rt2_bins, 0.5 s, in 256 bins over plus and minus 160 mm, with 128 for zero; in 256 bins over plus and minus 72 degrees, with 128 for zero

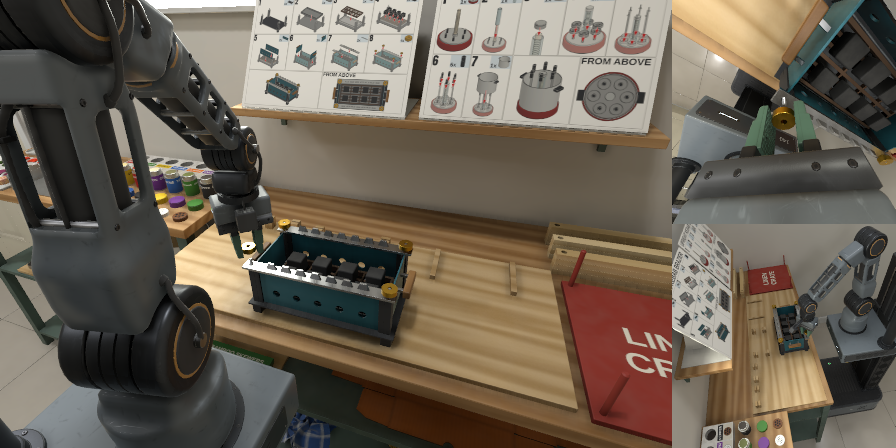R 344 69 175, 0 0 -100, 72 -69 0, 26. Base. Camera -120 -298 560, 79 32 -52, 36 -93 -3

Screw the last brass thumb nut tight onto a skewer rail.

0 128 128 120 128 128 128 211 128 128 128
